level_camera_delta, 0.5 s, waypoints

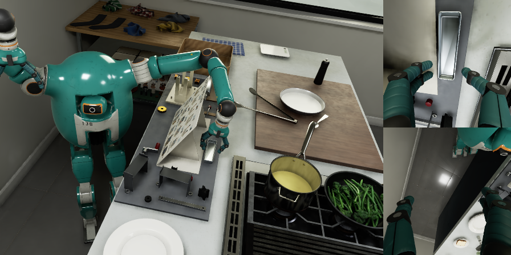R -543 673 1005, 0 100 0, 94 0 33, 126, tips 0 -75 146, 12 74 147, -12 74 147. L 199 1007 1128, -13 99 4, 97 13 -19, 56, tips 0 37 146, 12 -36 147, -12 -36 147. Base. Camera 1078, 6 62 78, 99 -10 0

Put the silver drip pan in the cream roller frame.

R500500500 L499499513500500500501t500500500i500499500m500499500 B500500500
